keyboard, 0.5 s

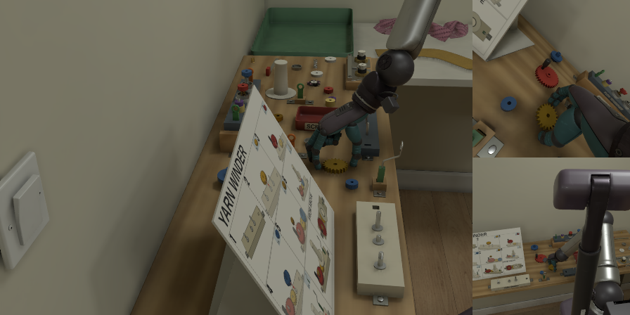R 193 658 1166, 0 100 -1, -100 0 0, 63, tips 15 8 124, 24 85 125, 7 86 126, -10 40 66, -21 39 59. Base. Camera 673, -2 48 88, 100 3 0

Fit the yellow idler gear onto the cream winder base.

> x13 thumb 0 2 0 index -1 -1 0 ring 0 0 -3 little -1 0 -2
